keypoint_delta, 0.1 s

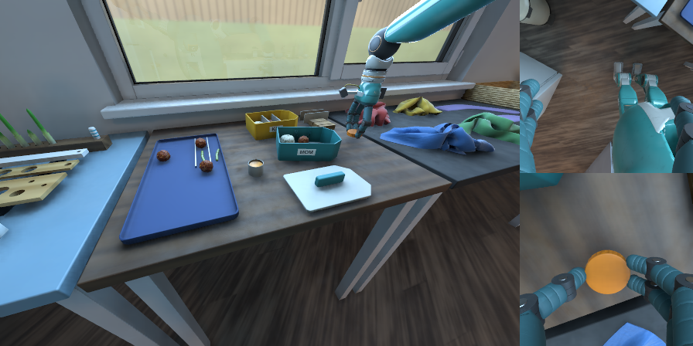R 324 224 562, 0 100 0, 9 0 100, 39, tips 0 -29 145, 12 27 146, -12 28 146. L -303 -159 -126, 0 100 0, 70 0 72, 126, tips 0 75 145, 12 -74 147, -12 -74 147. Base. Head -46 36. Camera 265, 0 58 81, 100 0 0

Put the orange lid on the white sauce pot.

R500495500501500515499500485t500509497i500495498m500493498 L500500500
